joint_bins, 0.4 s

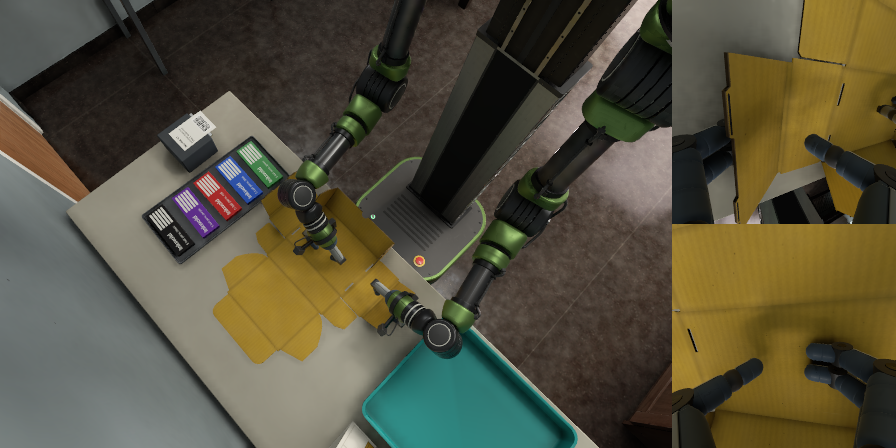R joints -9 7 80 51 -80 92, 504 -45 807, 4 19 -98, 1 -98 -19, 40, tips 0 -29 129, 12 29 131, -12 27 130. L joints 12 7 77 62 -99 79, 486 156 819, 0 -40 -92, -1 -92 40, 39, tips 0 29 129, 12 -27 130, -12 -28 131. Torso joints 695. Base. Camera 712 186 1943, -24 -23 -94, -72 69 2

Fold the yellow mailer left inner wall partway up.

128 128 128 128 128 128 96 128 128 128 128 128 128 128 128 128 118 117 166 150 128 147 80 128 128 128 128 128 128 128 128 128 128 128 128 128
